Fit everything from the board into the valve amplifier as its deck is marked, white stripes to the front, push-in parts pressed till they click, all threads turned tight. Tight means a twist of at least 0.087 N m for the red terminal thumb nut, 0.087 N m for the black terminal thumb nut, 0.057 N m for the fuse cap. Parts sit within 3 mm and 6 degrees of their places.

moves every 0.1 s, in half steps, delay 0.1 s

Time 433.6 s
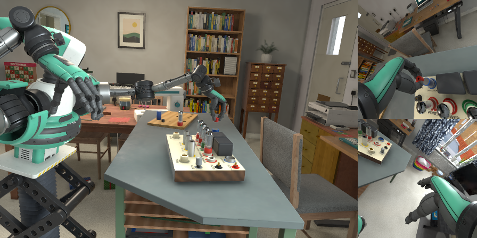C514 R440536406500600500599500485096t515488623i521606624m504606625r487607622l472604602e365544370 L547567540499600500415499448010t516467624i524442625m507441625r489457556l478458551e459546578

L528500401500492500500t503484495i498510497m499506498
L525504413500492500500t503482494i498511496m499507497
L521508429501492498500
L516512455i498512495
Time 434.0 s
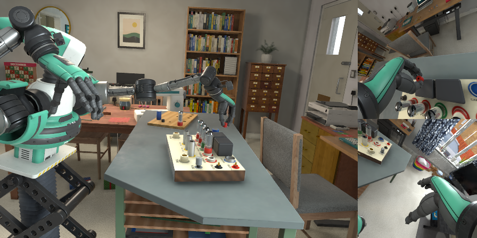C514 R440536405500600500599500485096t515488623i521606624m504606625r487607622l472604602e365544370 L553567520499600500418499443010t516466624i524441626m506441625r489457556l478458551e463542554

L508514473
L504510491498498499500t502488496i498508497m500504498
L501504498
hold
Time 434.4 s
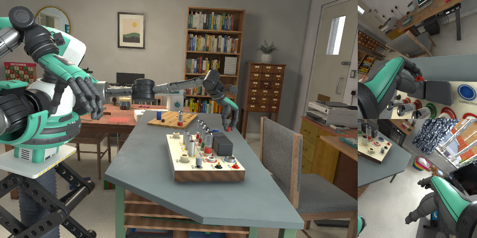C514 R440536406500600500599500485096t515488623i521606624m504606625r487607622l472604602e365544370 L555570515500600500419500441010t515466624i524442625m506441625r489457556l478458551e463541543

hold
B500499500
B501492500
B504480500
B506466500
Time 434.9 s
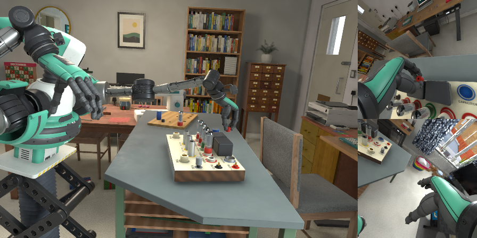C514 R440536405500600500599500485096t515488623i521606624m504606625r487607622l472604602e365544369 L555570515500600499419500441010t515467624i523442625m506441625r489457556l478458551e463541542

B508454500
B509447500
B510444501
B510445501
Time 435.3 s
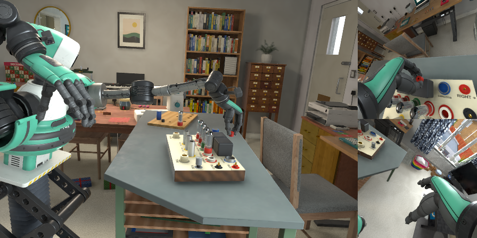C514 R440536386500600500599500485096t515488623i521606624m504606625r487607622l472604602e366544351 L555570496500600500419500441010t515467624i523442625m506441625r489457556l478458551e463541524

B509450500
L500500504 B507460500
L500500504500500500500 B505472500
B502486500
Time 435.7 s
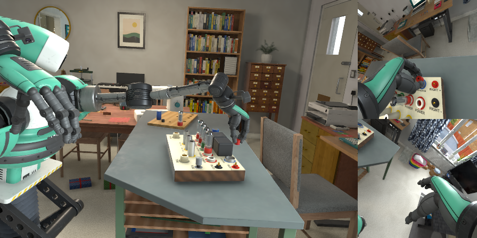C514 R441537363500600500599500485096t515488623i521606624m504606625r487607622l472604602e366544329 L556570473500600500419500441010t515467624i523442625m506441625r489457556l478458551e464541503

hold
hold
hold
hold
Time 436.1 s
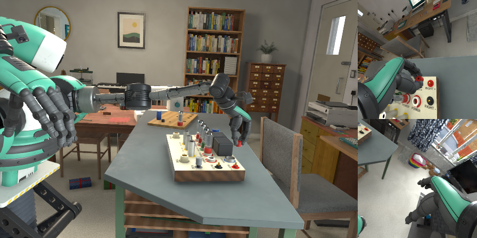C514 R441536361500600500599500485096t515488623i521606624m504606625r487607622l472604602e366544326 L556570471500600500419500441010t515467624i523442625m506441625r489457556l478458551e464541499

hold
hold
hold
hold
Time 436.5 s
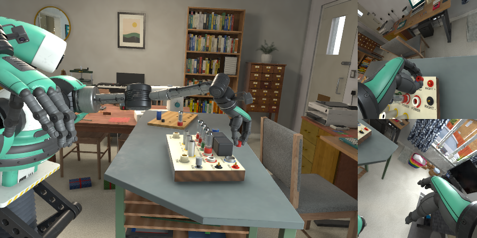C514 R441537361500600500599500485096t515488623i521606624m504606625r487607622l472604602e366544326 L556570470500600500419500441010t515467624i523442625m506441625r489457556l478458551e464541499

hold
hold
E510499
E530498
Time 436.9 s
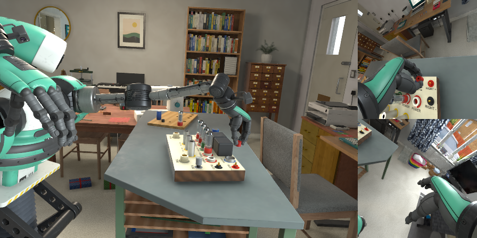C514 R441536361500600500599500485096t515488623i521606624m504606625r487607622l472604602e366544326 L556570471500600500419500441010t515467624i523442625m506441625r489457556l478458551e464541499

E548498
E549498
hold
hold
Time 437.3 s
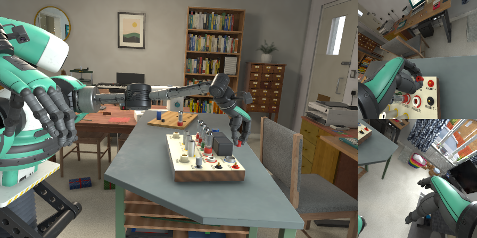C514 R441536361500600500599500485096t515488623i521606624m504606625r487607622l472604602e366544326 L556570471500600500419500441010t515467624i523442625m506441625r489457556l478458551e464541499

hold
hold
hold
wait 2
L498512499
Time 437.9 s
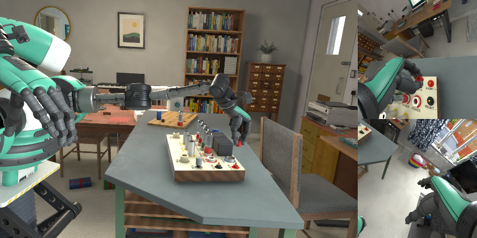C514 R441536361500600500599500485096t515488623i521606624m504606625r487607622l472604602e366544326 L556570471500600500419500441010t515467624i523442625m506441625r489457556l478458551e464541499

L497528498
L498544499
L500550500
L500544500
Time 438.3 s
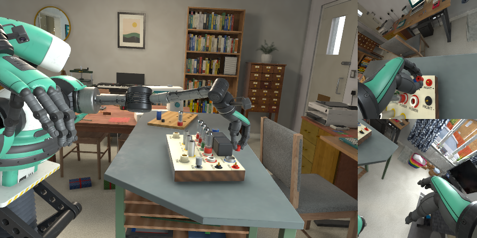C514 R441536361500600500599500485096t515488623i521606624m504606625r487607622l472604602e366544326 L555575470500600500419500441010t515467624i523442625m506441625r489457556l478458551e464544501

L498532499
L497516501
hold
hold
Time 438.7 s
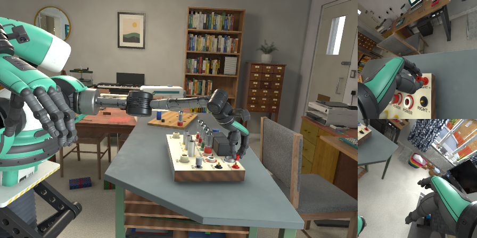C514 R441536361500600500599500485096t515488623i521606624m504606625r487607622l472604602e366544326 L555583470500600500419500441010t515467624i523442625m506441625r489457556l478458551e464549502

hold
L502500501
L503504502
L501508503
L499512502
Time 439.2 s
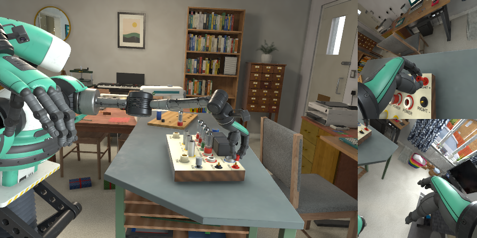C514 R441536361500600500599500485096t515488623i521606624m504606625r487607622l472604602e366544326 L556583471500600500419500441010t515467624i523442625m506441625r489457556l478458551e464549502

L500512500
L500512500
L500510500
L499510502
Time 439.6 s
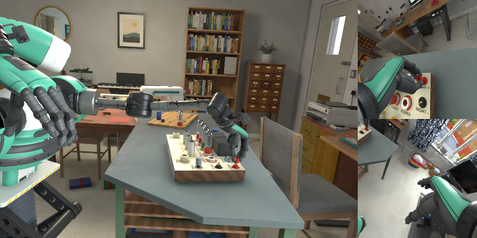C514 R441536361500600500599500485096t515488623i521606624m504606625r487607622l472604602e366544326 L556585471500600500419500441010t515467624i523442625m506441625r489457556l478458551e464550503

L499510502
L500510500
hold
L500500500t502484495i498510497
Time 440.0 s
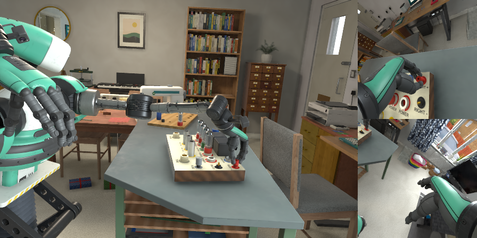C514 R441536361500600500599500485096t515488623i521606624m504606625r487607622l472604602e366544326 L555587471500600500419500441010t515467624i523442625m506441625r489457556l478458551e464551503

Li498510496
hold
hold
hold
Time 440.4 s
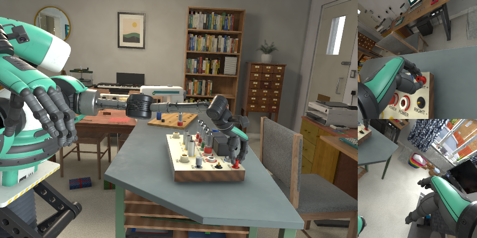C514 R441536361500600500599500485096t515488623i521606624m504606625r487607622l472604602e366544326 L555587471500600500419500441010t515467624i523442625m506441625r489457556l478458551e464551503

hold
L502498501500548500500t503487496i499508497m500503499
L502498501500596500500
L501498503498616499500t504486496i499508497m500504499
L501498503497616498500t503484494i498509496m500505498
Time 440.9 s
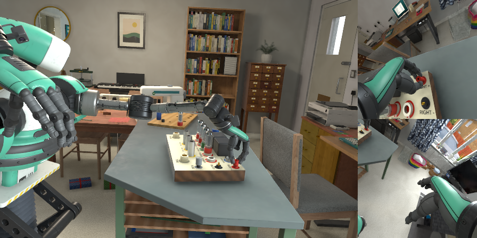C514 R441536361500600500599500485096t515488623i521606624m504606625r487607622l472604602e366544326 L555587471499600501404500471010t515467624i524443625m506441625r489457556l478458551e464554513

L502498501497610498500t503482494i498511496e493506539
L503496499498602499500m500505498
L503496499497580498500t501491497i499505498m500502499
L503496499497550498500t500501500i499500500m500499500
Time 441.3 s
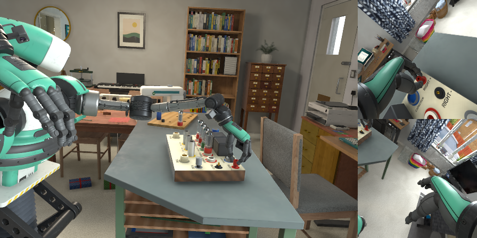C514 R441536361500600500599500485096t515488623i521606624m504606625r487607622l472604602e366544326 L555588471499600501413499549010t516467624i524442625m506442625r489457556l478458551e463556521

L503496499498524499500t500501500i500499500
L503496499500512500500t500501500i500498500m500498500
L500498500500500500500t499501500i500498500m500497500
L500500500500488500500t499502500i500497500m500496500
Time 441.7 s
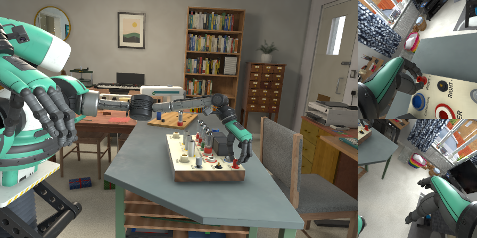C514 R441536361500600500599500485096t515488623i521606624m504606625r487607622l472604602e366544326 L556587471500600500427500569014t516470624i524441625m506440625r489457556l478458551e464555518

L499502502500460500500
L497500501500428500500e495530518
L497500501502406501500i500498500m500499500r500501502l500501501
L498500499502392501500i500498500m500499500r500500504l501503503
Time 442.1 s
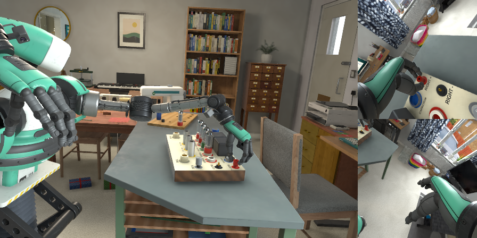C514 R441536361500600500599500485096t515488623i521606624m504606625r487607622l472604602e366544326 L556588471500600500411500545019t516472624i524438625m506437625r489457556l478458551e463558521

L499500497502384501500t499495500i500504500m500503501r501503510l501502508
L499500497502380501500t499494500
L498498499503394499500m500504500
L498498499503438499500t501498499i499500500m500501499
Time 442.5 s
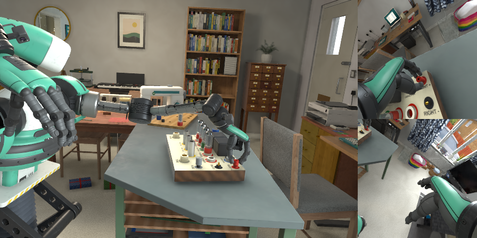C514 R441536361500600500599500485096t515488623i521606624m504606625r487607622l472604602e366544326 L556588471499600499406499465015t514469625i524440625m506438626r490460565l479461558e464557511

Lt502492497i499503499m500503498r500500499
Lt503485495i499507497m500506497r500500497l500500498
Lt503480493i499509496m500508496l501500497
L500498500500514500500i498508497m500507497r500500497
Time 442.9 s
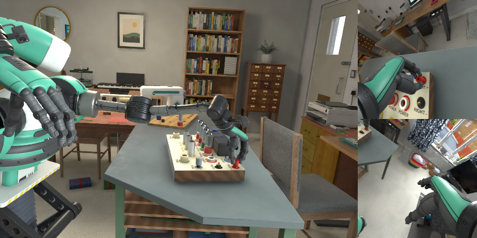C514 R441536361500600500599500485096t515488623i521606624m504606625r487607622l472604602e366544326 L555588471500600500419500441011t514468624i524441625m506441624r491460565l479461559e464554502

L500498500500556500500i498507498r500500497l501499498
L502498501500598500500l500500498
L501498503498616499500r500500497l500500498
L501496503498616499500l500500498
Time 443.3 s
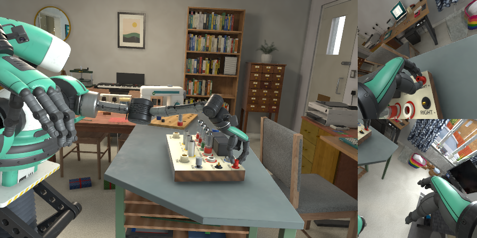C514 R441536361500600500599500485096t515488623i521606624m504606625r487607622l472604602e366544326 L555588471499600500403500475010t514467624i523442625m506442624r491460561l479460555e464558513

L502496501498612499500t501482494r499500497l500499498e495498530
L503496499498602499500t500485496i499507498m499505498r500500498
L503496499497574498500t500494498i500503499m500502499r500499500l501500500
L503496499497542498500t500500499i500499500m500499500r500500502l500501501
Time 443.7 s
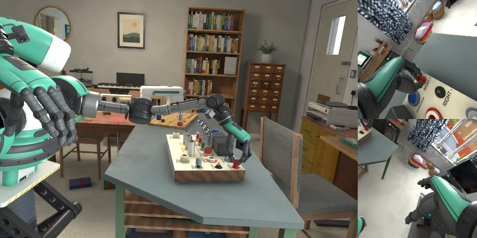C514 R441536361500600500599500485096t515488623i521606624m504606625r487607622l472604602e366544326 L555588471499600501415498552010t515467624i524441625m506442624r490460558l479460553e463559519

L503496499498520499500t500501499i500498500m501498500
L500496500498510499500t500501500i499498500m500497500
L500498500500498500500t500501500i500497500m500497500
L500500500500482500500m500497500
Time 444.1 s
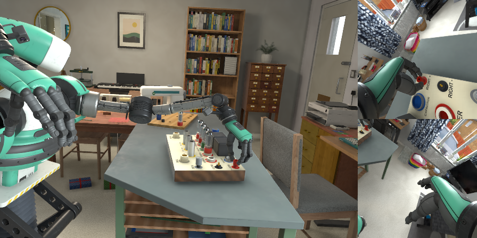C514 R441536361500600500599500485096t515488623i521606624m504606625r487607622l472604602e366544326 L556587471500600500427500568015t516470624i524439625m507440624r490460560l478461554e463557517

L498500499502448501500e493526517
L497500501502414501500e493534510
L497500501502392501500i500499500r500500501l501500501
L498498499500384500500i500501500m500499501r500499506l500500506
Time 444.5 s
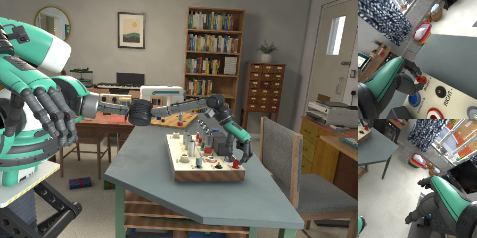C514 R441536361500600500599500485096t515488623i521606624m504606625r487607622l472604602e366544326 L556588471499600500408499539018t515471624i524437625m507437624r490460560l478461554e463562519

L499500497502380501500t499496500i500504500m500503501
L501500498502382501500l500500504
L498500499503416499500t500499500i500505500m500504500
L497500501503462499500t501498500i499500500m499500500
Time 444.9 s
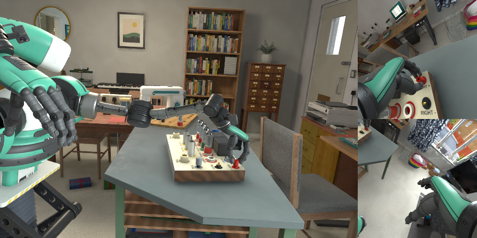C514 R441536361500600500599500485096t515488623i521606624m504606625r487607622l472604602e366544326 L556587471499600499410499455015t514470624i524440625m507439625r490460566l478461560e464559506

L499500502t502491498i499503499m499503499r500500498l500500499
L499500502502498501500t502486496i499506498m500505498r500500497l501500497
Lt501490497i499505498m500504498
L500500500500502500500t501489497i499506498r500500497l501499497
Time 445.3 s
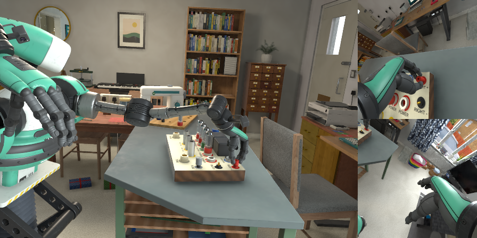C514 R441536361500600500599500485096t515488623i521606624m504606625r487607622l472604602e366544326 L555587471500600500419500441011t515467624i524441625m506441625r490459564l479461558e464556501

L502500501500536500500t501488497m500504498r500500497
L501498503500580500500t501487496i499508498m500506498l500500498
L501498503498608499500t502485495r500500497l500500498e491530593
L501498503498618499500t502483494i498509497m500507497l500500498
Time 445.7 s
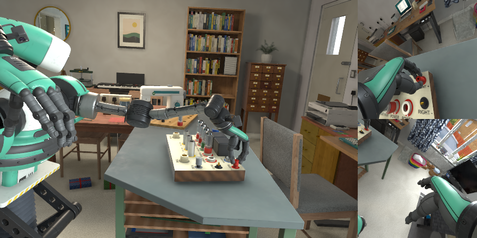C514 R441536361500600500599500485096t515488623i521606624m504606625r487607622l472604602e366544326 L555587471499600500406500465010t515467624i524442625m506441624r491459561l479460555e464560509

L502498501498614499500t501481494r499500497l500499498
L502498501498608499500l500499498
L502498501497590498500t500490497i499505498m500504498r500500499l500500499e505480496
L502498501497558498500t500499500i500501500m500501500r501500501l500501501
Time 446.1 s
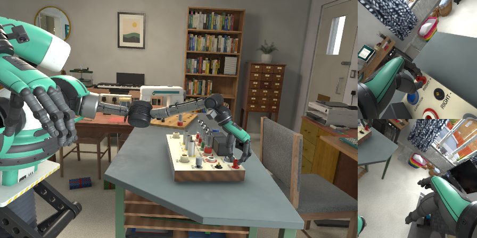C514 R441536361500600500599500485096t515488623i521606624m504606625r487607622l472604602e366544326 L555588471499600501411499545010t515467624i524442625m506442625r490460558l479459553e462562518

L503496499498530499500t500501500i500499500m500499500
L503498499498514499500t500501500i500499500m500498500
L500498500498502499500t499501500i500498500m500497500
L499500502500490500500t499501499i500497500m500497500
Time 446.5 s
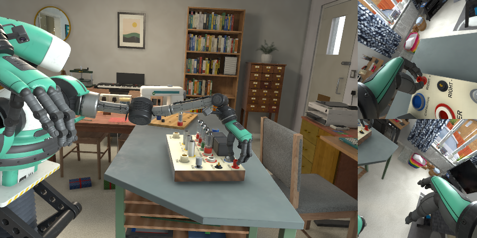C514 R441536361500600500599500485096t515488623i521606624m504606625r487607622l472604602e366544326 L556587471500600500427500569014t516470625i524440626m507441625r491460559l478460553e463558516

L500500500502464501500t499502499i500497500m500497500e495520511
L498500499502426501500e492540504
L497500501502398501500t500501500i500497500m500498500r500500502l501500502
L498500499500384500500r499500504l501500504
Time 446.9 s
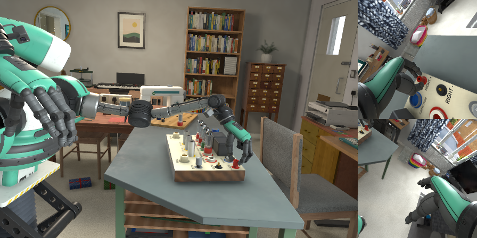C514 R441536361500600500599500485096t515488623i521606624m504606625r487607622l472604602e366544326 L556588471499600501411499546019t516471624i524437626m507437625r491460559l478460554e462563518

L499500497500382500500t499496501i500506500m500504501r499500507l500501506
L499500497502380501500i500506500m500504501
L498500499503398502500t500495500i499506499m500504500
L497498498504444501500t501497499i499501499m500501499
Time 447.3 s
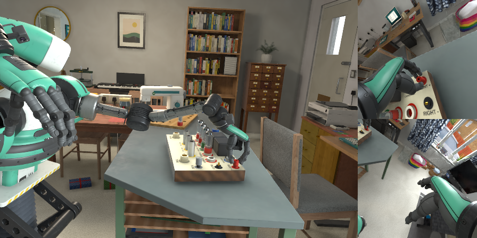C514 R441536361500600500599500485096t515488623i521606624m504606625r487607622l472604602e366544326 L556588471500600499407499463015t514470625i524440626m507439626r490460565l479461559e463562507

L497498501503482499500t502490497i499504498m499503498r500500498l501499498
L499500502t502484494i499508497m499507496r500500497
Lt503481493i498510496m499508496r500500497l501500497
L500498500500518500500i498510497r500500497l501500497
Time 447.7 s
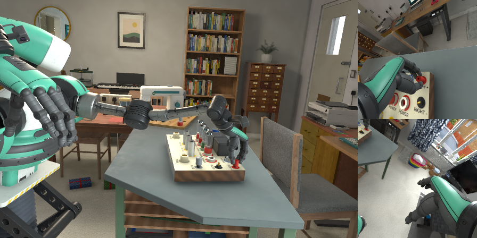C514 R441536361500600500599500485096t515488623i521606624m504606625r487607622l472604602e366544326 L555588471500600500419500441011t514467624i524441625m506441624r490460564l479461558e463558500

L502498501500562500500i498510497r500500497
L502498501500600500500t502483494r500500497l500500498
L501498503498616499500r500500497l500500498
L502498501498618499500e494508556
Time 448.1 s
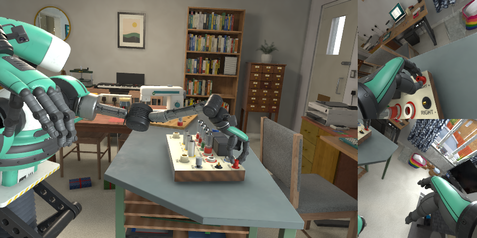C514 R441536361500600500599500485096t515488623i521606624m504606625r487607622l472604602e366544326 L555588471500600501403500477010t515467624i524441625m505442624r490460561l479461555e463564510

L502496501498616499500i498510496m500506498r500499497l500499498
L502496501497602498500t501488497i499507498m500504499r500500499l500500499
L503496499497568498500t500497499i500502499m500501499r500500501l500500501
L503496499498536499500t500501500i500499500m500499500
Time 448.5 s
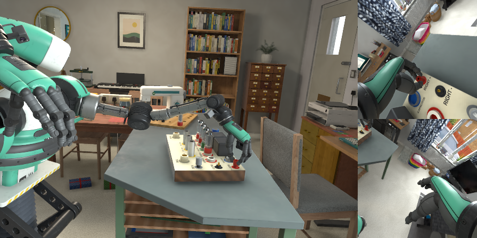C514 R441536361500600500599500485096t515488623i521606624m504606625r487607622l472604602e366544326 L555588471500600501417499555010t515467624i524441625m505442624r490459558l479460553e463563516

L500496500498516499500i500498500m500498500
L500496500t499501499i499498500m500497500
L500498500500492500500t499501500i500497500m500497500
L500500500501472503500t499502500
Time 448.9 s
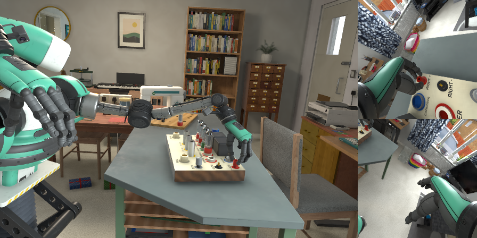C514 R441536361500600500599500485096t515488623i521606624m504606625r487607622l472604602e366544326 L556587471500600500427500569015t515469624i524439625m505441624r490460560l478460554e463561515

L499502502501434503500t500501500
L497502501502402501500i500498500m500498500r500500502l500500502
L498500499502386501500m500497501l501501503
L499500497500382500500t500497500i499504500m501501501r500500506l501501505
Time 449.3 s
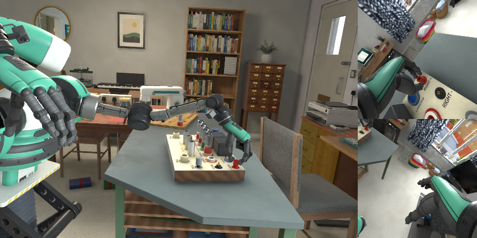C514 R441536361500600500599500485096t515488623i521606624m504606625r487607622l472604602e366544326 L556588471499600500405499531019t515471624i524437625m505438624r490460560l478460555e462565517

L499500497503380499500t500496500m501503501
L498500499503392499500i500505500m501504500l500500502
L497498498503434499500t501501500i500504500m500505500
L498500499502476501500t502495499i500502499m500501499
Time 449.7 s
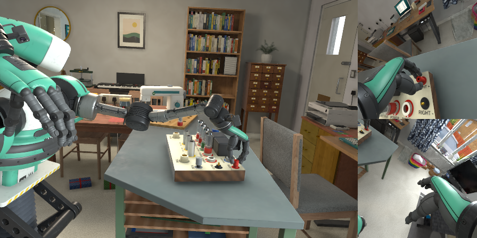C514 R441536361500600500599500485096t515488623i521606624m504606625r487607622l472604602e366544326 L556587471500600499413500450015t514470624i524440625m506440625r490460566l479461560e463560503

Lt502487496i499505497m499504497r500500497l500500498
Lt502480494i498508497m499507496l501500497
L500498500500512500500i498508497r500500497
L502498501500552500500i498509497m500507497r500500497l501499497
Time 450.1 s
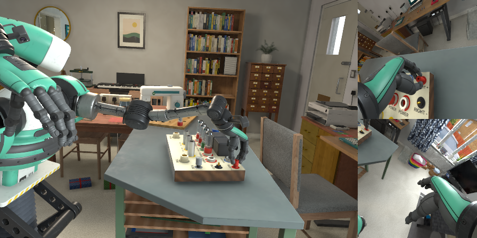C514 R441536361500600500599500485096t515488623i521606624m504606625r487607622l472604602e366544326 L555588471500600500419500441011t514468624i524441625m506441624r490460564l479461558e463558499

L502498501500594500500m500508497
L501498503498614499500r500500497l500500498
L501498503498618499500r500500497l500500498
L502498501498614499500
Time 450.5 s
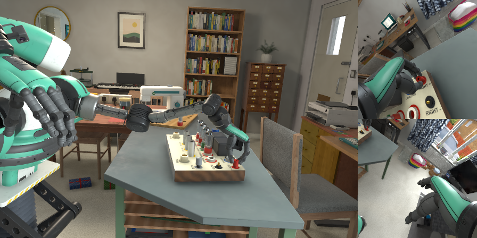C514 R441536361500600500599500485096t515488623i521606624m504606625r487607622l472604602e366544326 L555588471499600501400499494011t514467624i523441625m506442624r491460561l479460555e462565512

L503496499497606498500t501486496i499508498m500505498l500500498
L503496499497576498500t500494498i500503499m500502499r500500501l500500501
L503496499497542498500t499500500i500499500m500499500
L500496500498520499500t500501500m500498500
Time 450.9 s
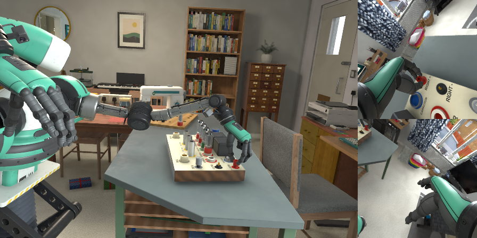C514 R441536361500600500599500485096t515488623i521606624m504606625r487607622l472604602e366544326 L556588471500600501421499562011t515468624i524441625m506442624r491460559l479461553e463563515

L500498500t500501500i499498500m500498500
L500500500500496500500t500501500i500498500m500497500
L500500500500482500500t500501500i500498500
L499500502501446503500t500501499
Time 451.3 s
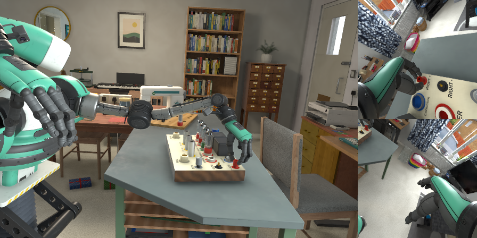C514 R441536361500600500599500485096t515488623i521606624m504606625r487607622l472604602e366544326 L556587471500600500426500567016t515470624i523439625m506440624r491460560l479460554e463562514

L499500502501410503500e492534504
L498500499502390501500i500499500m500498500r500500502l500500501
L498500496502382501500t500499501i500501500m500500501r499500506l500501505
L499500497502380501500t500497501i500505500m500503501
